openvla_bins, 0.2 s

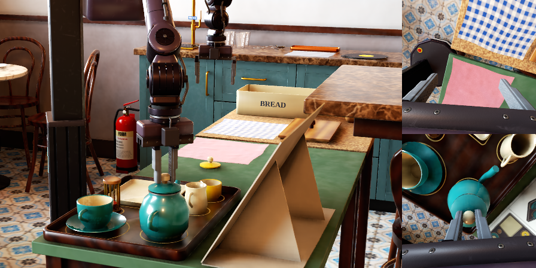R -77 90 1418, -2 97 24, 93 -7 36, 21. L 48 -184 2300, -2 97 23, 99 5 -12, 110. Base. Camera 557, 1 -97 -23

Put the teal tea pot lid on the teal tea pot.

128 131 129 127 128 129 78 128 128 128 128 128 128 255 128 128 128
